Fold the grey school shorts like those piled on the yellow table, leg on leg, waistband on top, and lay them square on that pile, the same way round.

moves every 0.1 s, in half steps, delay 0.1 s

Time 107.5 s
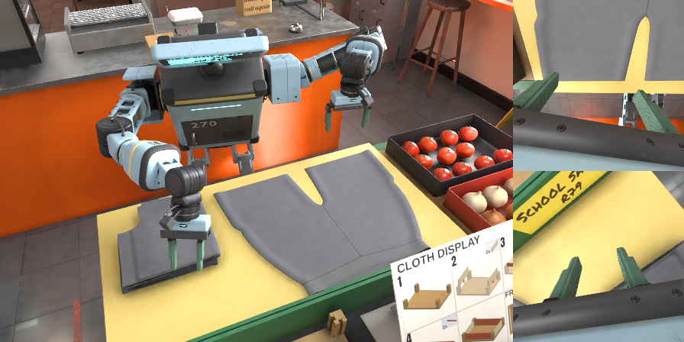C540 R455697390497588453400500507052e400651467 L569676509499600499401499485110e598633580

hold
L502504500500498502500
L502508500499496504500
L504512499497496508500
L505516497497496510500
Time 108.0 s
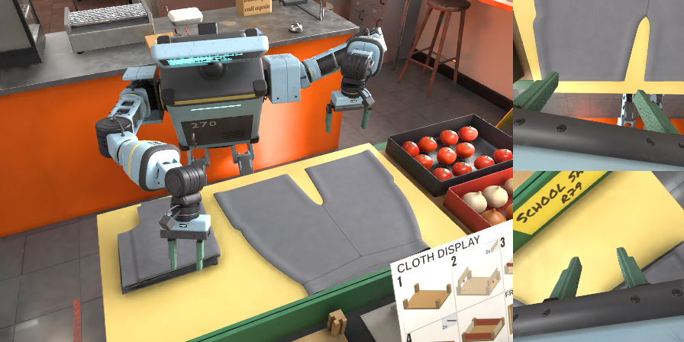C540 R455697390497588453400500507052e400651467 L569677509497600499402497483110e599637580

L503520496498494512500
L501524494498494512500
L498528490498494514500
L492532487498494516500e513556492
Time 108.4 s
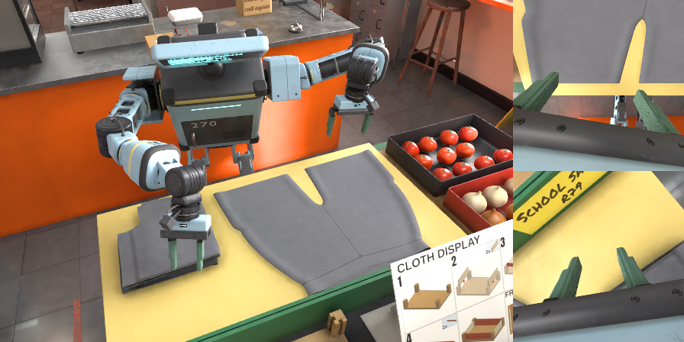C540 R455697390497588453400500507052e400651467 L570682508488599497403488479110e602646580

L484534483497496518500e513562484
L477536476497498518500e512564475
L470536471500500516500e509568467
L460534468500504516500
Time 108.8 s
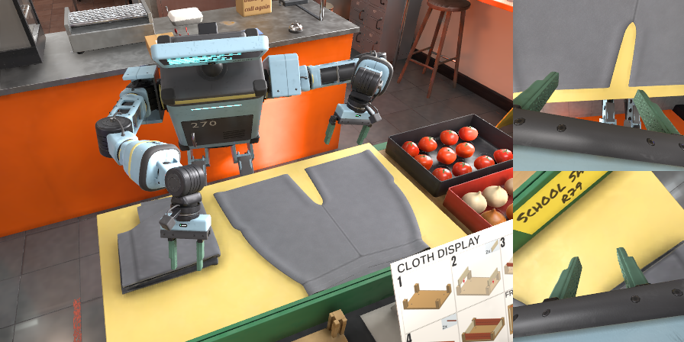C540 R455697390497588453400500507052e400651468 L566689504475597494406474477110e604661575

L451532462500508516500e502562444
L443528459500510512500e499544441
L430524455500512510500e493540424
L424520454501514508500e487536415
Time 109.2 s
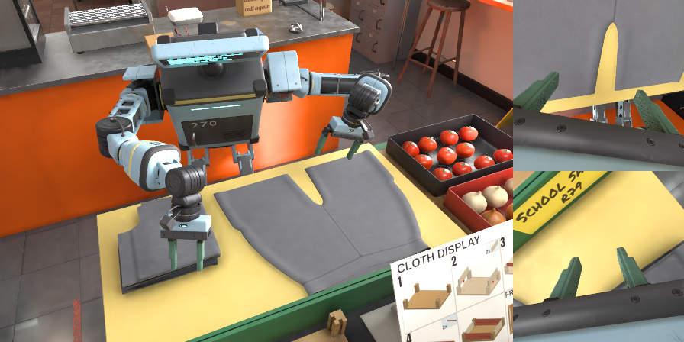C540 R455697390497588453400500507052e400651467 L555696496465593497408465483110e604673560

L423516458499518504500e481526412
L421510462500520500500e477512410
L422506466499518496500e473502413
L424502470497518491500e468492414
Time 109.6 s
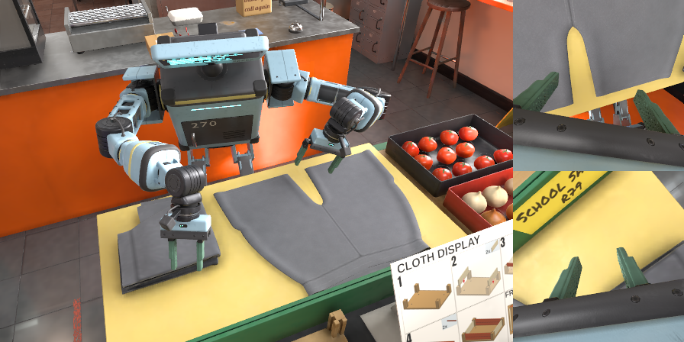C540 R455697390496588453400500507052e400651467 L538699486463593502407463495110e599676541

L427500475498520488500e466482416
L431498477498518486500e460472417
L436498480496516483500e459466425
L446498486494516483500e461462437
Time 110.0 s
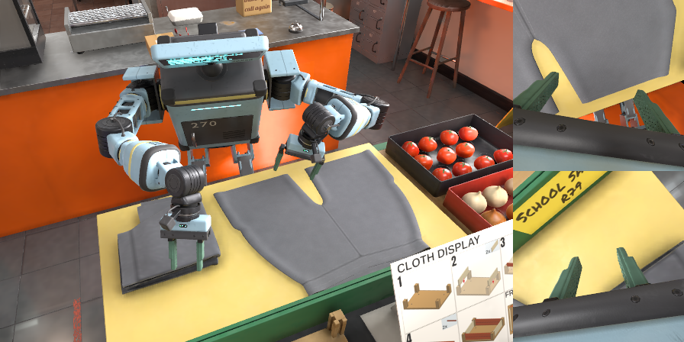C540 R455697390497588453400500507052e400651468 L522699481473596506404473508110e591671523

L453498487495514481500e464458446
L461496488495512481500e463458452
L467498491494512483500e466462460
L475498492494510485500e470466469
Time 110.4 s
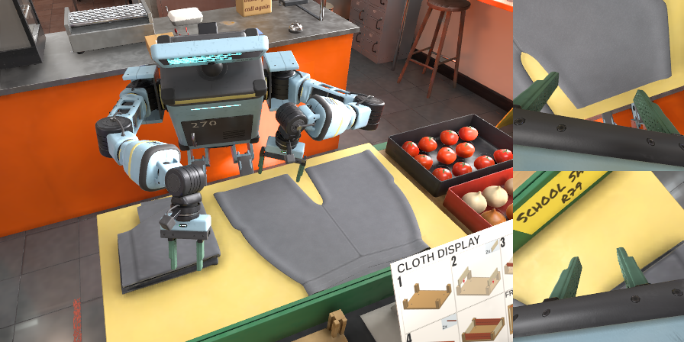C540 R455697390497588453400500507052e400651468 L512698478488599504403487519110e583662512

L481498495494506485500e475468476
L486498496496504487500e477472480
L488498496497504491500e482482485
L494498497497502495500e489488492
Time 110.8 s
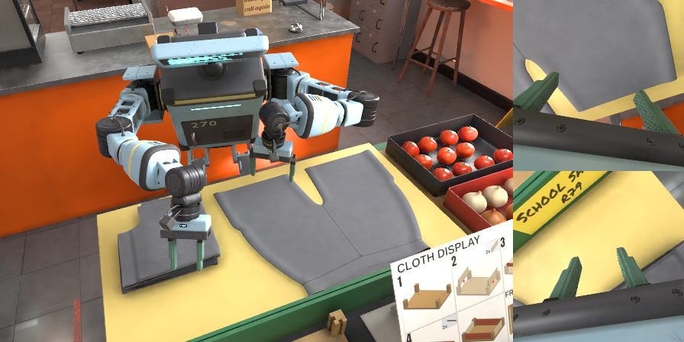C540 R455697390497588453400500507052e400651467 L508698477498600501403498524110e577656508

L498500498
hold
hold
hold
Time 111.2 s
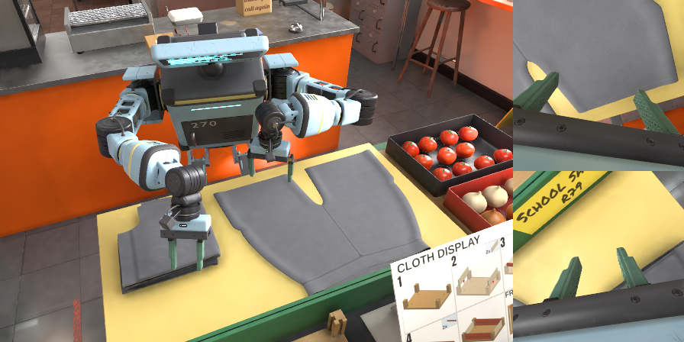C540 R455697390497588453400500507052e400651467 L507698477500600500403500525110e577655507

B500501502
B501505509
B502511520
B504517530
B505522540
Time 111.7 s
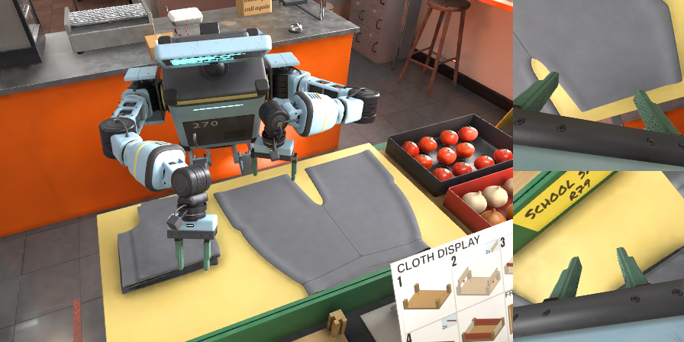C540 R462697390498588453400500504052e405651466 L512698478500600500402500522110e581655511

B505526547
B505530554
B506533559
B506534563
